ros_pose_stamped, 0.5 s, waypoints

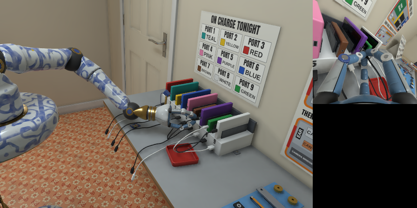R 705 -157 882, 79 -61 1, -61 -79 1, 3, tips 0 -5 144, 11 4 147, -12 5 146. Base. Camera 198 -784 1367, 42 77 -47, 89 -46 4
pose: {position: {x: 0.7053, y: -0.1574, z: 0.8819}, orientation: {x: 0.668, y: -0.223, z: 0.672, w: 0.231}}
gripper: {position: 0.0033}
thumb: {thumb_x: 0.0000, thumb_y: -0.0046, thumb_z: 0.1444}
index: {index_x: 0.0108, index_y: 0.0037, index_z: 0.1465}
middle: {middle_x: -0.0121, middle_y: 0.0047, middle_z: 0.1465}
base: {forward: 0.0000, left: 0.0000, turn_left: 0.000}

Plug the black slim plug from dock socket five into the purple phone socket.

pose: {position: {x: 0.7109, y: -0.1569, z: 0.8815}, orientation: {x: 0.670, y: -0.215, z: 0.674, w: 0.224}}
gripper: {position: 0.0000}
thumb: {thumb_x: 0.0000, thumb_y: 0.0029, thumb_z: 0.1400}
index: {index_x: -0.0059, index_y: -0.0032, index_z: 0.1366}
middle: {middle_x: 0.0040, middle_y: -0.0021, middle_z: 0.1375}
